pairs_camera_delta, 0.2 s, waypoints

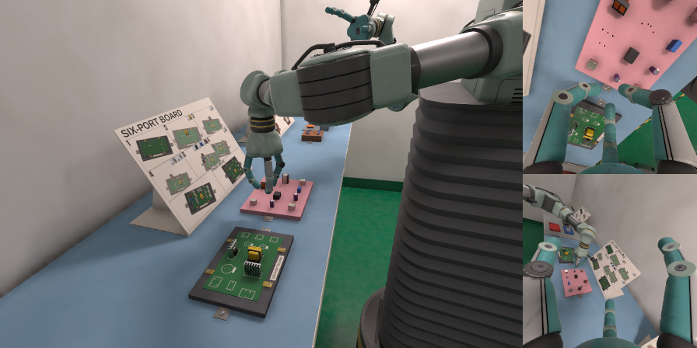R 249 -442 870, -78 37 -51, -61 -24 75, 142, tips 0 -82 147, 71 41 147, -71 41 147. L 13 28 729, 6 91 42, 76 -31 58, 30, tips 0 23 146, 20 -12 147, -20 -11 147. Base. Camera 420, -6 -91 -42

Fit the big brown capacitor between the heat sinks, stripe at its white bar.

R: position x=+0 y=+0 z=+0 rotation rx=+0.1 ry=+0.0 rz=+0.0 thumb thumb_x=+0 thumb_y=+0 thumb_z=+0 | L: position x=+28 y=-32 z=+62 rotation rx=+0.1 ry=+0.0 rz=+0.0 grip=+1 thumb thumb_x=+0 thumb_y=+0 thumb_z=+0 index index_x=+0 index_y=+0 index_z=+0 middle middle_x=+0 middle_y=+0 middle_z=+0 | base forward=+0 left=+0 turn_left=+0.0
